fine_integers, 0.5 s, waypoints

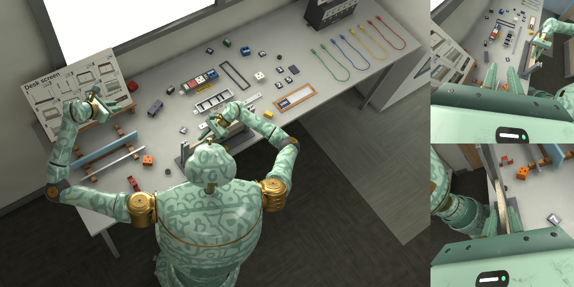R 463 -45 905, -34 70 -63, 90 43 -1, 23. L 519 309 1172, 45 -65 -61, -82 -57 0, 23. Base. Camera -433 164 2642, 45 -13 -88, -15 -99 8
46276,-4462,90518,-12476,-19521,-5804,2346,51856,30856,117164,22253,-11549,10865,2305,0,0,0

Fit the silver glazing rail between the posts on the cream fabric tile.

45596,-10340,106152,-16413,-17243,-7679,2346,49983,31644,97978,21645,-12575,10227,2305,-19,0,-3
